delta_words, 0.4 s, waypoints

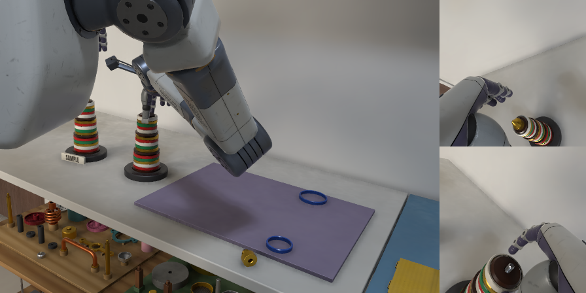R -169 299 1102, -13 96 25, 14 -24 96, 80, tips 16 12 109, 21 84 125, 4 131 118, -15 128 112, -33 115 95. L -327 131 1126, 0 100 0, -14 0 -99, 96, tips 15 12 123, 21 -106 124, 4 -106 125, -13 -107 122, -28 -104 102. Base. Camera 468, 2 32 95, 100 -7 0

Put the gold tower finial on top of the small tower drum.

R right 69 up 29 near 4 close 1t500500500i500500500m500500500l500500499 L right 0 B500500500
